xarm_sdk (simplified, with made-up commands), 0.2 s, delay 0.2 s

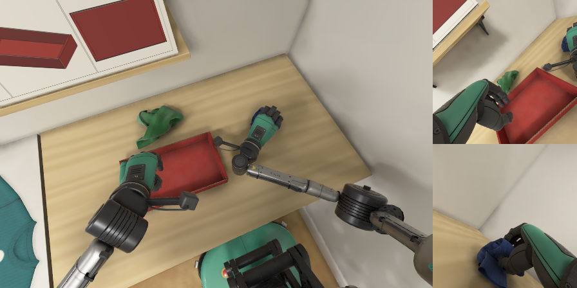R 571 -204 42, 45 -67 -60, 35 -48 80, 20, tips 16 34 123, 20 69 124, 4 68 124, -12 67 122, -28 69 109. L 467 192 178, 7 -2 -100, -97 21 -8, 18, tips 15 -30 124, 21 -63 125, 4 -63 125, -13 -64 122, -28 -66 109. Base. Camera 300 103 676, 35 -14 -93, -38 -93 0
right.set_servo_cartesian([571.4, -203.7, 42.3, 126.6, 1.1, 34.5])
right.set_gripper_position(180)
right.move_thumb(15.7, 33.6, 122.7)
right.move_index(20.5, 69.3, 124.5)
right.move_middle(3.8, 68.4, 124.2)
right.move_ring(-12.2, 67.1, 121.5)
right.move_little(-27.7, 69.1, 109.0)
left.set_servo_cartesian([467.0, 191.8, 178.2, -175.6, 0.0, -102.2])
left.set_gripper_position(161)
left.move_thumb(14.9, -30.2, 124.2)
left.move_index(21.1, -63.5, 125.4)
left.move_middle(3.9, -63.3, 125.2)
left.move_ring(-12.8, -63.9, 121.6)
left.move_little(-27.7, -65.9, 109.1)
base.move(0.0, 0.0, 0.0)

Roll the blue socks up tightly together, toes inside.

right.set_servo_cartesian([560.9, -189.5, 46.6, 132.3, 1.2, 34.7])
right.set_gripper_position(176)
right.move_thumb(15.8, 32.7, 123.0)
right.move_index(20.4, 68.8, 124.3)
right.move_middle(3.8, 67.9, 123.9)
right.move_ring(-12.2, 65.7, 121.5)
right.move_little(-27.7, 67.6, 109.0)
left.set_servo_cartesian([466.9, 191.6, 178.3, -175.6, 0.0, -102.2])
left.set_gripper_position(160)
left.move_thumb(15.5, -30.1, 124.2)
left.move_middle(4.5, -63.9, 124.8)
left.move_ring(-12.8, -63.3, 121.3)
left.move_little(-27.6, -66.3, 109.5)
base.move(0.0, -0.1, 0.0)
